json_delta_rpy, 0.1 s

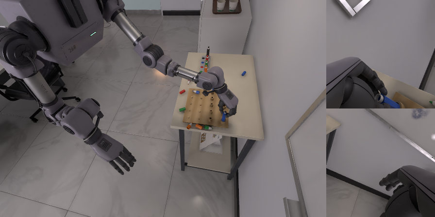R 380 -280 208, 0 0 -100, 100 0 0, 96, tips 15 -12 123, 26 105 124, 5 106 125, -16 106 122, -40 102 103. L 687 186 90, 0 0 -100, -96 27 0, 13, tips 15 -31 124, 22 -59 125, 5 -58 125, -11 -40 66, -27 -37 59. Base. Camera 726 -431 849, -36 52 -77, 88 46 -10

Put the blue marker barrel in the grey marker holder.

{"left": {"grip": 0.00, "index": {"index_x": 0.1, "index_y": 1.2, "index_z": -0.5}}}
